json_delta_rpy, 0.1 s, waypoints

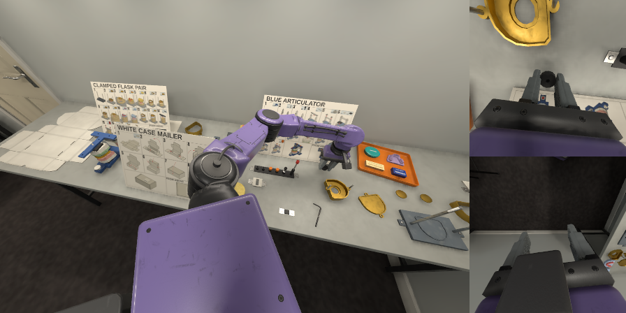R 400 -400 353, 0 0 -100, 29 96 0, 73. L 608 366 49, 1 0 -100, -86 50 -1, 29. Base. Head 74 52. Camera 71 73 674, 17 59 -79, 96 -27 0

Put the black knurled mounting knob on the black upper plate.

{"right": {"position": {"x": -1.3, "y": -0.9, "z": -0.5}, "rotation": {"roll": 0.0, "pitch": -0.1, "yaw": 0.2}}, "left": {"position": {"x": -17.6, "y": -6.5, "z": 60.1}, "rotation": {"roll": 0.0, "pitch": 0.3, "yaw": -8.3}, "grip": 0.01}, "base": {"forward": 0.2, "left": 0.0, "turn_left": -0.1}, "head": {"pan": -0.2, "tilt": 0.0}}
